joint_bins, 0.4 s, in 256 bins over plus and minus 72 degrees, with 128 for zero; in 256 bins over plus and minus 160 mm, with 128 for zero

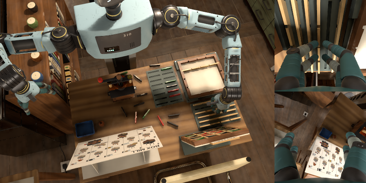R joints 97 102 -65 129 -70 115 91, 287 -393 353, 0 0 -100, -50 87 0, 112, tips 19 -66 131, 19 66 131, -19 66 131, -19 -66 131. L joints 59 76 -81 90 83 -69 14, 431 451 49, -1 -1 -100, -100 1 1, 8, tips 19 12 131, 19 -12 131, -19 -12 131, -19 12 131. Torso joints 750. Base. Camera 686 -37 1232, -35 6 -93, 23 97 -2

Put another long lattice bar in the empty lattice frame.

128 128 128 128 128 128 128 255 128 128 128 128 128 128 128 128 128 128 128 128 129 128 126 127 128 129 128 19 128 128 128 128 128 128 128 128 128 128 128 128 128 128 128 128
